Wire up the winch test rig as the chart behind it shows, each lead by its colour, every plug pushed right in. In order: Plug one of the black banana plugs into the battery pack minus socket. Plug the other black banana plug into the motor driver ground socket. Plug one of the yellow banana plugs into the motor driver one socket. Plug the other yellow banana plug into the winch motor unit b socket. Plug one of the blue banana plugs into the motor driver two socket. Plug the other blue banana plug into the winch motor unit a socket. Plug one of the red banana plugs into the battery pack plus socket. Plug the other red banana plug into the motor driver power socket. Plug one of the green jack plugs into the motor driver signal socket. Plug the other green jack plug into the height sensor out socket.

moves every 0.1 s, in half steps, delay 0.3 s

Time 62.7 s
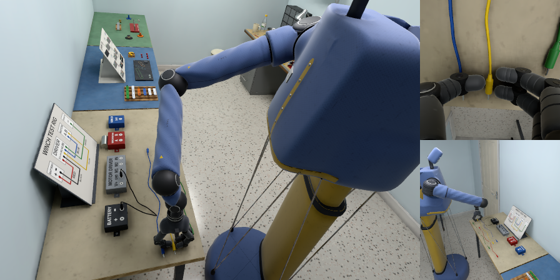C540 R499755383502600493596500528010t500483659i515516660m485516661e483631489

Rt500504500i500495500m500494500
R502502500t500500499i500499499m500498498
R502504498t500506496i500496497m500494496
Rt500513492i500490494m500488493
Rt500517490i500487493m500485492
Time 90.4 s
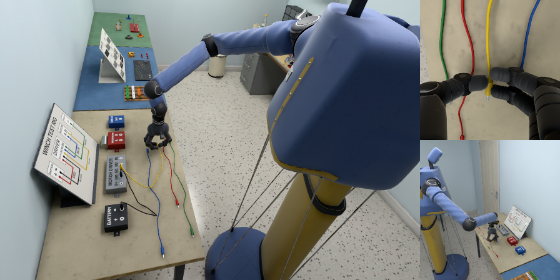C540 R462748519497600507406500466002t500486659i515508660m485512661e521626597

R494436506470522500500e560474566
R491440515452532501500t500510494m500491495
R481444523444540504500i500492496m500490495
R474450526438542504500
R466460528436542506500t500511493i500491495
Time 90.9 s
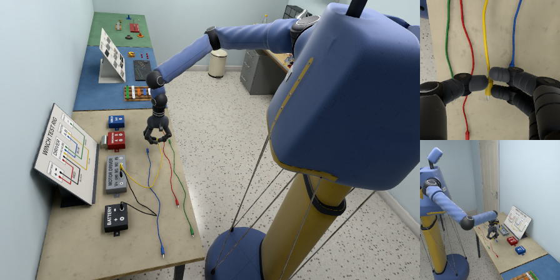C540 R460736520496599488402494480001t500486659i515507660m485512661e530618609

R460466531439544510500t500512493m500489494
R456474533441544514500
R456482535441544516500
R456488535443544518500t500513492i500490494m500487493e592526524
R456494533447544521500
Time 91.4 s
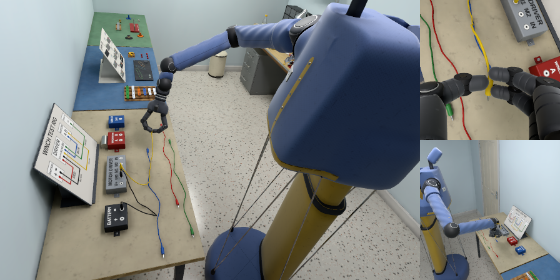C540 R450726526477581446403488523000t500487659i515507660m485512661e558619625

R456496531451544525500
R456502527454546527500t500514491i500489493m500486492
R451502525458546529500
R449508519462548530500t500515491i500488493m500485492
R443514514466548534500
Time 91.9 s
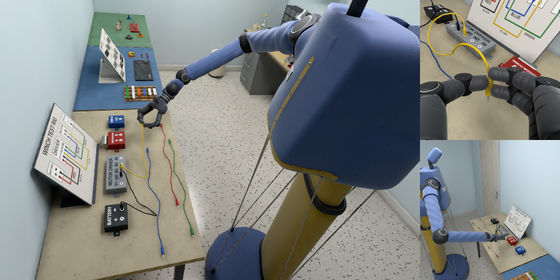C540 R437724534442546432422492562000t500487659i515507660m485512661e577629627

R438522506472546534500t500516490i500487492m500484491e513628421
R430530496484534525500e483610417
R423538485493520514500e457584423
R434534478496510506500
R457528479
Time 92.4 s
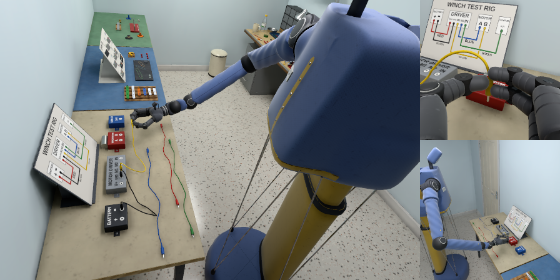C540 R420728537414512450450495586000t500487659i515506660m485512662e581655612

R479514487
hold
hold
Rt500517489i500487492
hold
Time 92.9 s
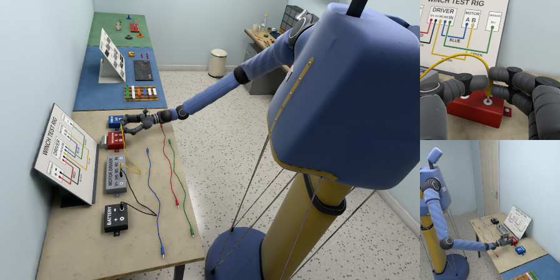C540 R409734534412509454453495588000t500487659i515506660m485512662e573664603

hold
R500500498498500500500
R498504498496502500500
R496506496494502500500
R496504494
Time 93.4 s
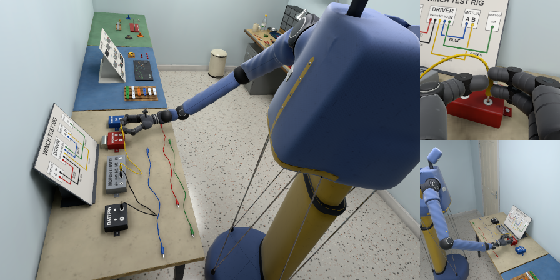C540 R409734534412509454454496588000t500487659i515506660m485512662e573664602

R496502498498500500500
R498500498
R500500496
R500500496
R500502498
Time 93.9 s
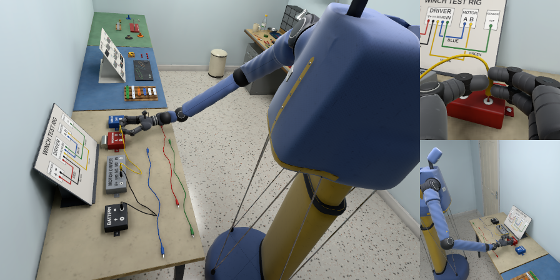C540 R408736533411507454454499589000t500487660i515506660m485512662e572666600

R502502498
R502504498
R502504498
hold
hold
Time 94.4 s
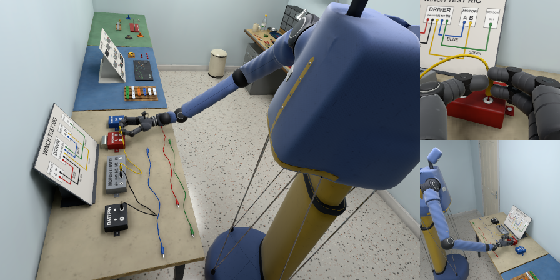C540 R408737533411507454454499589000t500487660i515506660m485512662e572667599

hold
R504502500
R504506500
R504510500
R504512500
R504508500
R504512500
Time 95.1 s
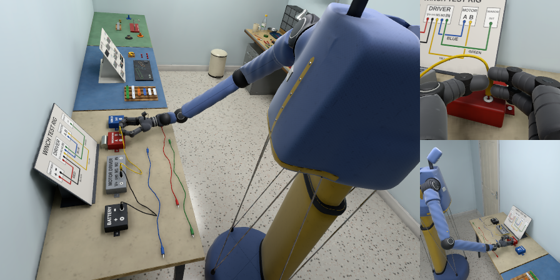C540 R408738533411507454454499589000t500487660i515506660m485512662e572668598

R504514500
R504516500
R504518500500500498500
hold
hold
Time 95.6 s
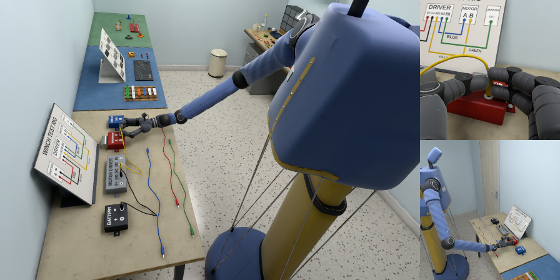C540 R408739533411507454454499589000t500487660i515505660m485512662e572669597

R504504500
R504500500t500511492i500494495m500489493
R504498500t500501497i500505499m500499496
Rt500494500i500511500m500505498
Rt500494500i500511500m500506498
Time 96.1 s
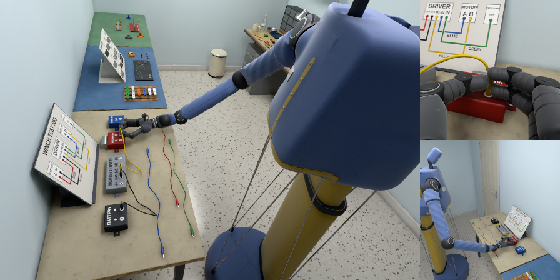C540 R408740533411507454454499589000t500487660i515505660m485512662e572669597

Rt500494500i500510501m500506500
Rt500498500i500505501m500503500
R502496498i500501500
R510488503t500495500i500504500m500504500
R527474510
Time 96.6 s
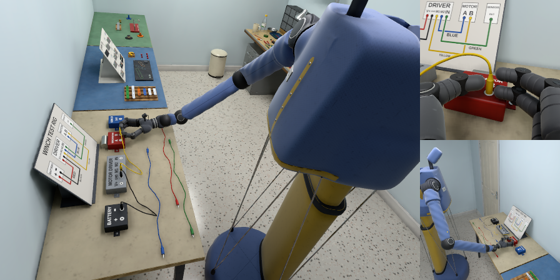C540 R408740533411507454454499589015t500481659i515519660m485518660e572669597

R551456515
R575444509502498502500t500499500e554456559
R587440488510492501500m500501500e550442565
R589448452520484501500e536438560
R579462421530474504500e511440547
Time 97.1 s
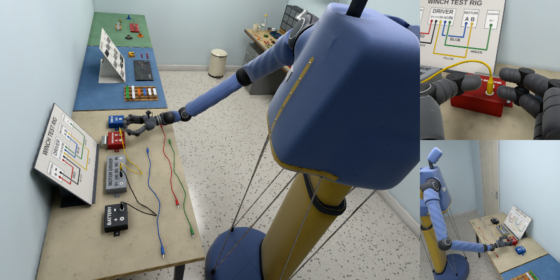C540 R417733536411508454454499589024t500476659i515522660m485522660e580663606

R566478402541464507500
R553488392545456511500
R545496389547452513500
R543498391547450517500
R541498393547446521500e430464502
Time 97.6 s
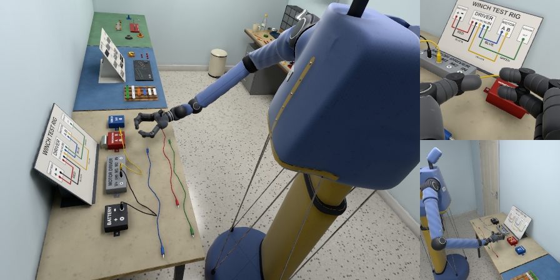C540 R437725516423520439436472572024t500476659i515523660m485523660e582648617

R541498391546444523500e420466495
R537500391546442525500e415470487
R537500391544440529500e410474478
R537498391542438533500e402474470
R535500394540436536500
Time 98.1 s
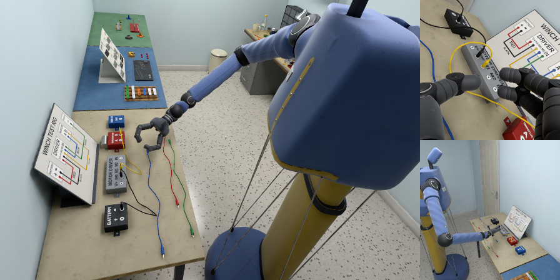C540 R448726489450537421424438520024t500476659i515523660m485523660e566641617

R535500394538434536500
R535498394538432538500
R535498396537432540500e378464438
R535498396535430540500
R537498393533430542500
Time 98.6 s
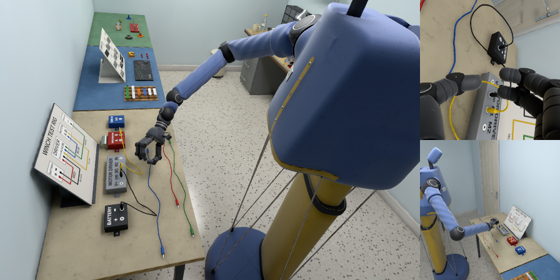C540 R458727462481554418455421458024t500476659i515523660m485523660e541636607

R537498393531428542500
R537498395531426542500e373452388
R536496398531426540500e374444376
R536496400529428540500e381442365
R536500402526426538500e399462358
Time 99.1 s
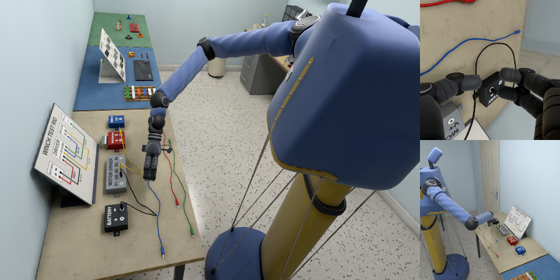C540 R468728436505573432522433430024t500476659i515523660m485523660e510626585

R536500402526424538500e426504352
R538500403526426536500e452540349
R538500407526428534500e468554348
R536502410526430532500e466530342
R533506414526434528500e460492336
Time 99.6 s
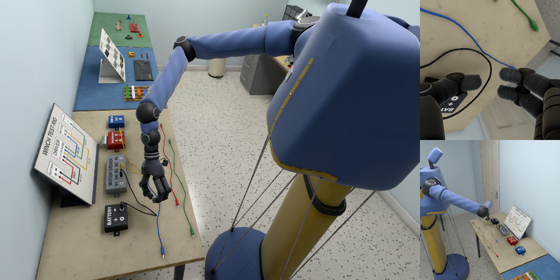C540 R476729411514589457582466454024t500476659i515523660m485523660e487623550

R533510416524436527500e459464332
R535524414524440525500
R536540412521446523500
R533554420517458517500
R525570444511476509500
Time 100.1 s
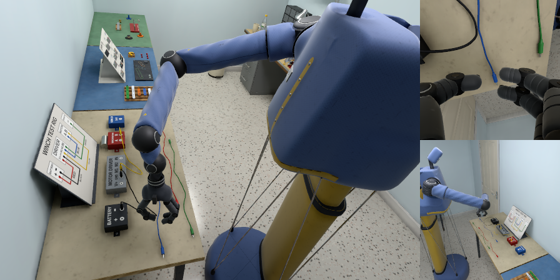C540 R485732390508598484600494507024t500476659i515523660m485523660e478622508

R514572469504490506500
R505558490
R504536500
R502516502
hold
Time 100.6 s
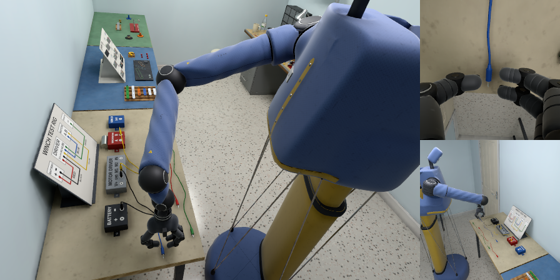C540 R489749377502600494596500528024t500476659i515523660m485523660e482627485

hold
hold
hold
hold
R502498502
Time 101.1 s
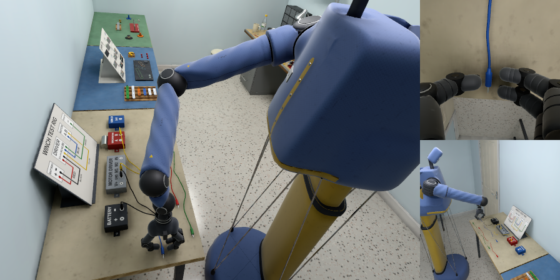C540 R489751378501600493596501528024t500476659i515523660m485523660e482628485

hold
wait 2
R500500500t500501500i500499500m500499500
R498502502502498500500t500505498i500497499m500497499
R498502504t500501500i500499500m500499500
R498502504500498498500t500504498i500496499m500496499
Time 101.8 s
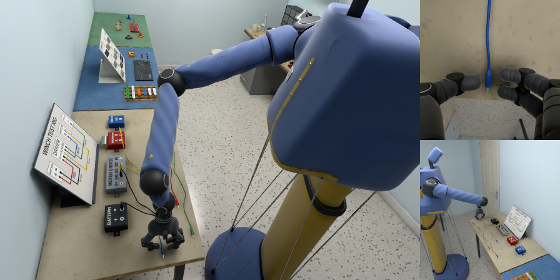C540 R489751378501600493596501528024t500476659i515523660m485523660e482628485

R500504502500498498500t500499500i500499500m500499500
R500506500t500503499i500497499m500497499
R502508500t500499501i500499500m500499500
R502510500i500500501m500500501
R502510500m500501501
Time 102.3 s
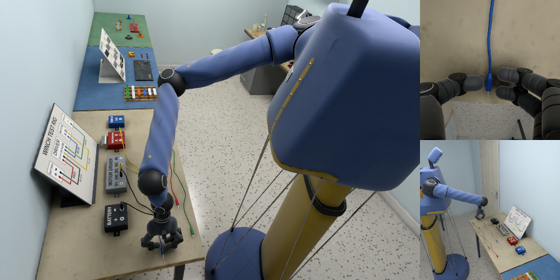C540 R489753379503600494596499530017t500479657i515519659m485519659e482629485

R502510498
R502510500
R502510500
R500508500
R500496500i500501501
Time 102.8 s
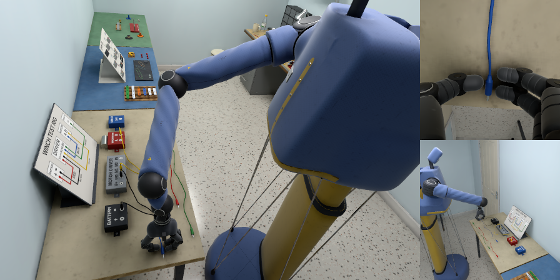C540 R489756379503600494596499530018t500479658i515519660m485519660e483630485

hold
hold
hold
hold
hold
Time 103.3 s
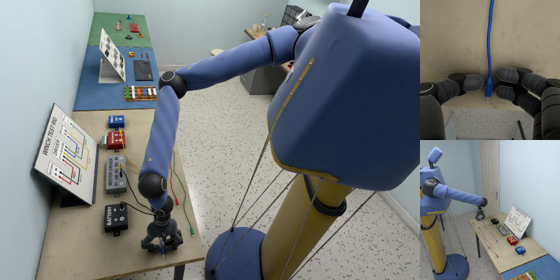C540 R489756379503600494596499529018t500479658i515520660m485519660e483630485

R502498498t500505500i500495500m500495500
R502498496500498502500
R502498494i500495500m500495500
Rt500503500i500495500m500495500
R502500498t500503500i500495500m500495500
Rt500503500i500495500m500495500
R504500500t500499500i500495500m500500499
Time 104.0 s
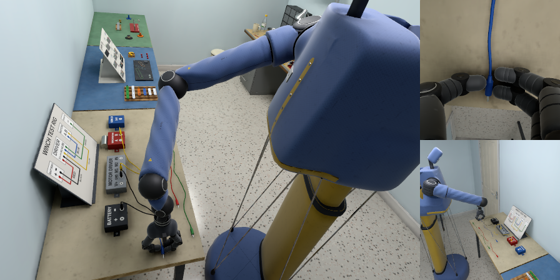C540 R488756378502600494595500530008t500483658i515515660m485514660e483630484

R502502500i500495500m500501500
Rt500503499i500498499m500497499
Rt500510495i500495496m500492496
Rt500515492i500490494m500487494
R502502500t500515491i500488493m500486493
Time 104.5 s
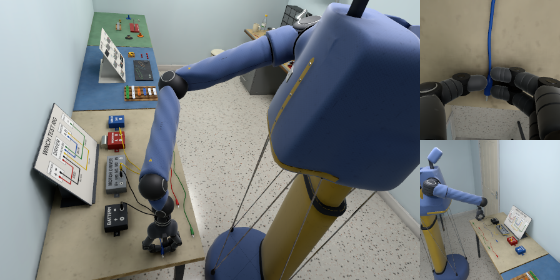C540 R489756378502600494595500530004t500484659i515509660m485512660e483630484

Rt500515491
hold
hold
hold
R502494500
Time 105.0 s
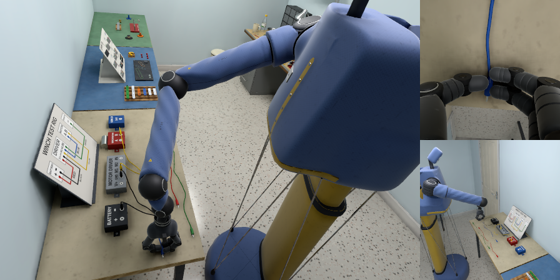C540 R489756378502600494595500530001t500486658i515508659m485510660e483630484

R502486500500500500500
R502476498
R502470500
R502468500
R502472500
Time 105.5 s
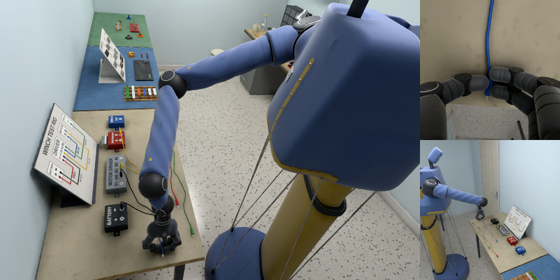C540 R489754378502600494595500530000t500486658i515508659m485511660e483629485

R502482498
hold
hold
hold
hold
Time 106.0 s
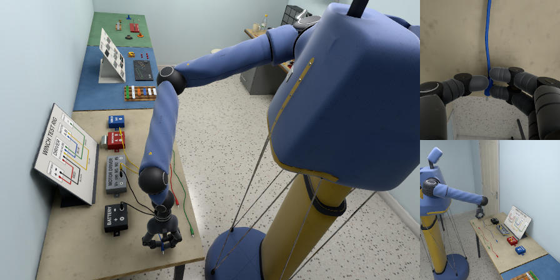C540 R489748378502600494595500530000t500486658i515508659m485511660e481627485

hold
R500472500498502500500
R498444504496506498500
R491424523487524489500
R484424539479542479500e492498625
R477438554472556472500e502506654
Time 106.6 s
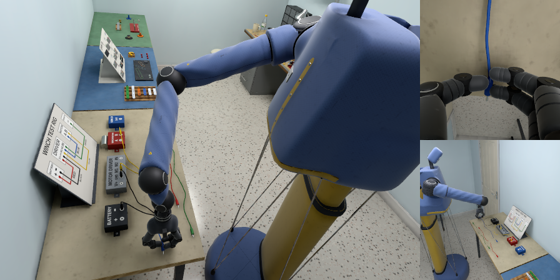C540 R488745378502600493596500529000t500486658i515508659m485511660e480624488

R475456556470560468500
R474472558470564466500
R474480560470566462500
R474484564469568458500
R470490570469572454500
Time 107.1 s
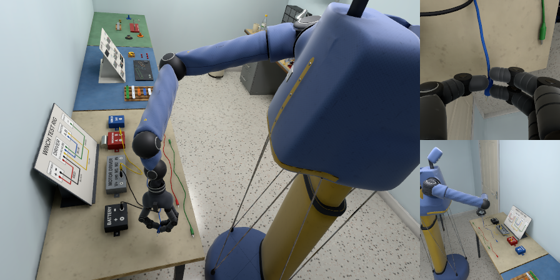C540 R484730389514594469598482489000t500486658i515508659m485511660e483629525

R469496574467576452500
R469500578467576448500e621576641
R469500580467576446500
R469500578467574446500
R471502578464572444500
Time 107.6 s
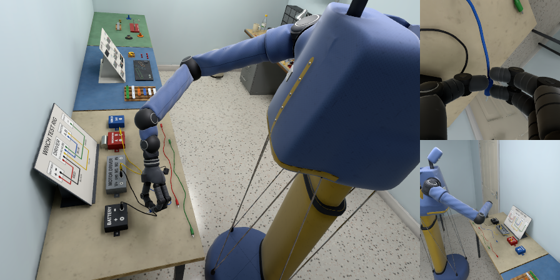C540 R476726406515575436559441445000t500486658i515508659m485510660e508647563

R471504578462572444500
R471502578462572444500
R473502578463568446500
R473502576461566446500e635546542
R473502574459564451500
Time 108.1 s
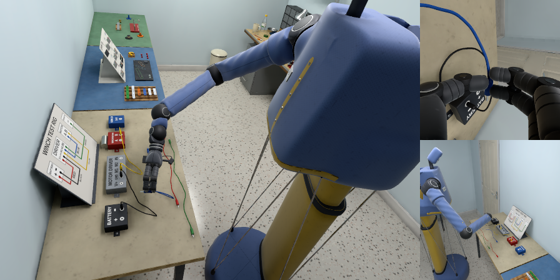C540 R468725426496549413485413452000t500486658i515508659m485510660e543664585

R471502576457564453500t500516490i500488493m500485492
R473500576455562455500
R473500578455562455500
R471500578451562459500
R467502578450564463500
